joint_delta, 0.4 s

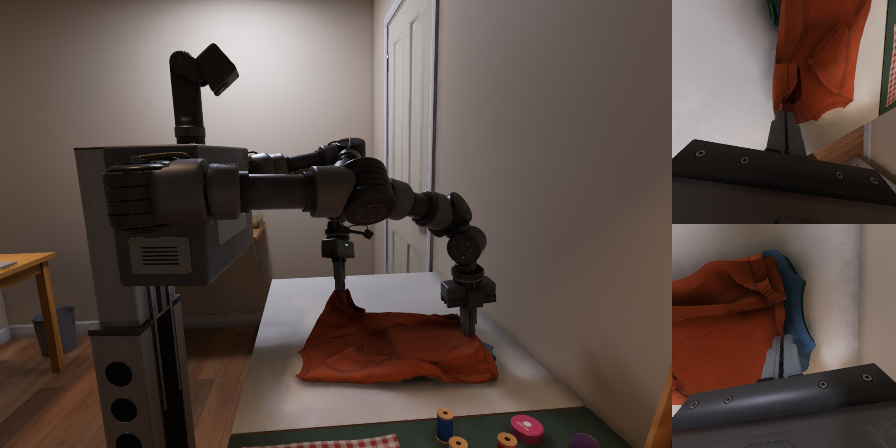R joints 92 -13 -132 35 -57 33 -127, 678 -32 63, 8 6 -99, 99 10 8, 3. L joints 102 28 -110 135 -53 -10 -11, 377 97 127, 3 -34 -94, -41 -86 30, 2. Torso joints 724. Base. Camera 403 -848 468, -3 98 -18, 100 3 -2

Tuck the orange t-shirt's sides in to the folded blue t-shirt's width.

R496510517516515461507499 L496500501487501505489498 B500500500
